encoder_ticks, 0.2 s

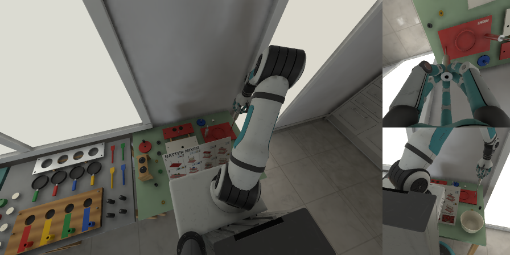R joints 36 39 95 1 45 -57, 523 -330 1065, 0 1 -100, 94 35 0, 18, tips 0 -17 146, 16 -5 147, 10 14 146, -10 14 146, -14 -4 147. Torso joints 860. Base. Camera 11 164 1794, 54 -16 -83, -28 -96 0
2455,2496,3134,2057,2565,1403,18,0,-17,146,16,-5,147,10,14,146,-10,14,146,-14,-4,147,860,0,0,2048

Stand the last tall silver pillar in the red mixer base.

2455,2501,3134,2057,2559,1403,3,0,-4,140,-2,1,136,0,-3,135,1,0,136,4,1,136,860,0,0,2048
